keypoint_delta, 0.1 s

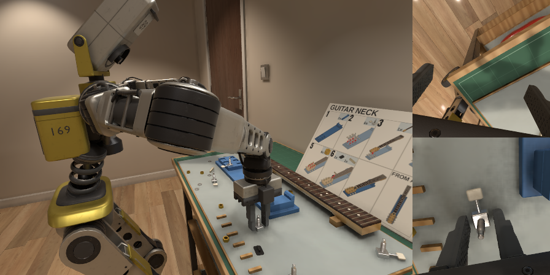R 106 375 526, 0 100 -1, 92 0 38, 29. L -109 238 1206, 0 100 0, 88 0 -48, 110. Base. Camera 402, -2 26 97, 100 8 0

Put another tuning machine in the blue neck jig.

R499500499527500511474500489 L500500500
